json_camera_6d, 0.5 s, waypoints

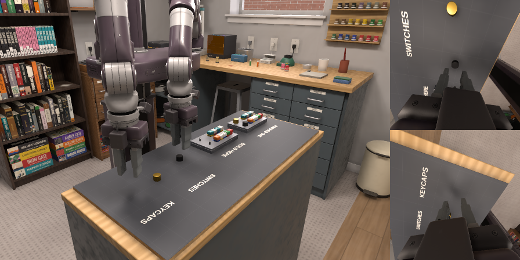R -159 96 675, 0 92 40, -98 -8 20, 30. L -42 39 850, 0 92 40, -76 -26 60, 30. Base. Camera 1283, 1 -92 -40
{"right": {"position": [-0.159, 0.096, 0.675], "rotation": [-0.215, 0.387, -0.897, -0.977, -0.083, 0.199], "gripper": 0.030}, "left": {"position": [-0.042, 0.039, 0.850], "rotation": [-0.654, 0.306, -0.692, -0.757, -0.261, 0.599], "gripper": 0.030}, "base": [0.000, 0.000, 0.000]}

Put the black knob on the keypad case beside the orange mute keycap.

{"right": {"position": [-0.167, 0.101, 0.666], "rotation": [-0.198, 0.382, -0.903, -0.980, -0.083, 0.180], "gripper": 0.030}, "left": {"position": [-0.052, 0.051, 0.842], "rotation": [-0.654, 0.296, -0.697, -0.757, -0.256, 0.601], "gripper": 0.030}, "base": [0.000, 0.000, 0.000]}
